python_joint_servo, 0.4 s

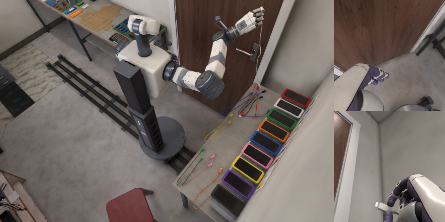R joints 36 134 -16 135 11 -73 142, 414 -487 1458, 90 -42 -4, -17 -46 87, 2, tips 18 34 106, 19 56 108, 6 45 63, -10 43 56, -22 42 51. L joints 14 27 -26 126 51 -96 53, 364 63 864, -50 -44 -74, -86 21 46, 96, tips 15 12 123, 21 -106 124, 4 -106 125, -13 -107 122, -28 -104 102. Torso joints 689. Base. Camera -589 -728 2104, 39 39 -84, 59 -80 -10
right.servo_j([0.633, 2.345, -0.281, 2.352, 0.184, -1.272, 2.471])
right.gripper.move(0.002)
right.move_thumb(0.018, 0.034, 0.106)
right.move_index(0.019, 0.056, 0.108)
right.move_middle(0.006, 0.045, 0.063)
right.move_ring(-0.010, 0.043, 0.056)
right.move_little(-0.022, 0.042, 0.051)
left.servo_j([0.241, 0.463, -0.462, 2.202, 0.893, -1.681, 0.929])
left.gripper.move(0.096)
left.move_thumb(0.015, 0.012, 0.123)
left.move_index(0.021, -0.106, 0.124)
left.move_middle(0.004, -0.106, 0.125)
left.move_ring(-0.013, -0.107, 0.122)
left.move_little(-0.028, -0.104, 0.102)
torso.move(0.689)
base.move(0.000, 0.000, 0.000)

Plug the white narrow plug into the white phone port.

right.servo_j([0.578, 2.320, -0.134, 2.337, 0.157, -1.270, 2.464])
right.gripper.move(0.000)
right.move_thumb(0.018, 0.041, 0.103)
right.move_index(0.020, 0.049, 0.104)
right.move_ring(-0.010, 0.044, 0.056)
right.move_little(-0.022, 0.042, 0.052)
left.servo_j([0.241, 0.463, -0.461, 2.202, 0.894, -1.681, 0.929])
base.move(0.000, 0.000, 0.001)
